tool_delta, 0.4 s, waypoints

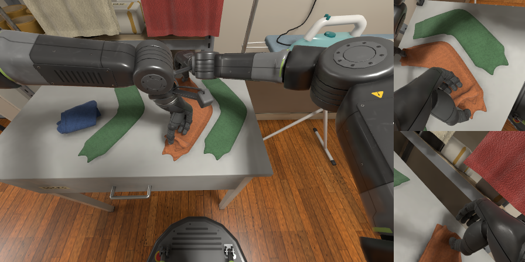R -64 386 556, -19 90 38, -40 -43 81, 40, tips 15 19 124, 21 74 126, 4 75 125, -12 75 122, -28 77 109. L -57 384 253, -20 91 -37, -44 -42 -79, 51, tips 15 -14 125, 21 -80 126, 4 -80 125, -13 -80 121, -28 -82 109. Base. Head 0 46. Camera 1252, 0 82 57, 100 0 0

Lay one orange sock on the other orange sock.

R493501466500502496501t500499500i500500500m500500500r500500500l500500500 L500506490505500500499t500500500i501499500m500500500r500501501l499500500 B500500500
